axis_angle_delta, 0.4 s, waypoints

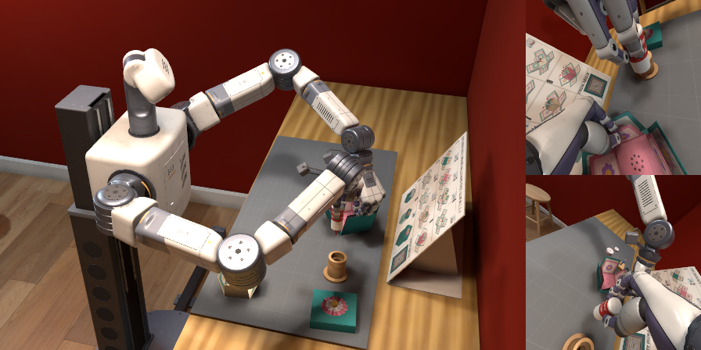R 560 39 173, -2 1 -100, 0 100 1, 24, tips 15 26 124, 24 65 126, 6 65 125, -10 43 56, -22 42 51. L 611 159 78, -13 11 -99, -64 75 16, 0, tips 16 -38 124, 17 -50 125, 7 -45 62, -10 -43 56, -22 -42 51. Base. Camera 676 -1236 1123, -20 81 -55, 97 25 1

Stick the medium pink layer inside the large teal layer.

right position: 0.0 0.0 0.0; gripper: 0.9; thumb: 0.1 1.2 -0.3; index: -0.1 -0.4 -0.1; middle: 0.0 -0.5 -0.2; ring: 0.0 -0.1 0.0; little: 0.1 0.0 0.0
left position: 0.1 -0.1 -0.3; rotation: -0.30 -0.67 -0.68 0.7; thumb: 0.1 -0.9 -0.3; index: 0.0 0.4 -0.2; middle: 0.0 0.0 0.0; ring: 0.0 0.0 0.0; little: 0.0 0.0 0.0
base: 0.0 0.0 0.0
